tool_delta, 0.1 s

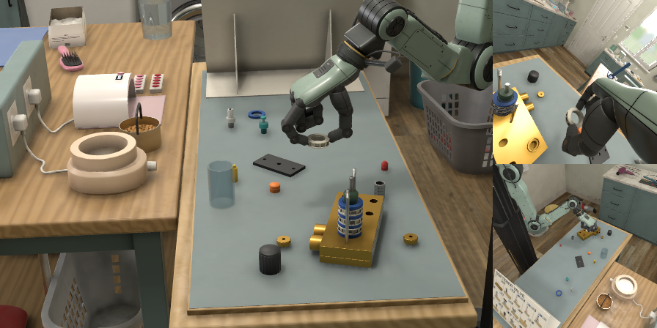R 112 649 1405, -1 100 1, -98 -1 -19, 22, tips 22 28 129, 23 84 130, 8 54 76, -14 52 67. Base. Camera 808, -1 44 90, 100 3 0

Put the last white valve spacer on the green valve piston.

R551495492500501498485t500505498i501494498m500499501r500500500 B500500500
